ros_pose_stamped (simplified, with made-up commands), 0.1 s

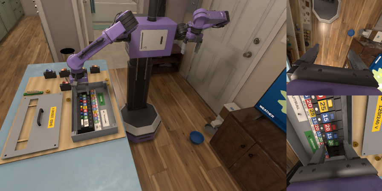R 335 -515 923, 1 0 -100, 3 -100 0, 58. L 301 196 1135, 0 0 -100, 0 100 0, 94. Base. Camera 1115 -430 1562, -70 28 -66, 30 95 9
right_pose: {position: {x: 0.3353, y: -0.5154, z: 0.9231}, orientation: {x: 1.000, y: 0.015, z: 0.004, w: 0.002}}
right_gripper: {position: 0.0582}
left_pose: {position: {x: 0.3011, y: 0.1962, z: 1.1348}, orientation: {x: -0.001, y: 1.000, z: -0.001, w: 0.000}}
left_gripper: {position: 0.0940}
base: {forward: 0.0000, left: 0.0000, turn_left: 0.000}

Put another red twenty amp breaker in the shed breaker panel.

right_pose: {position: {x: 0.2874, y: -0.5238, z: 0.9556}, orientation: {x: 0.990, y: 0.141, z: 0.004, w: 0.001}}
left_pose: {position: {x: 0.3006, y: 0.1968, z: 1.1345}, orientation: {x: -0.001, y: 1.000, z: -0.001, w: 0.000}}
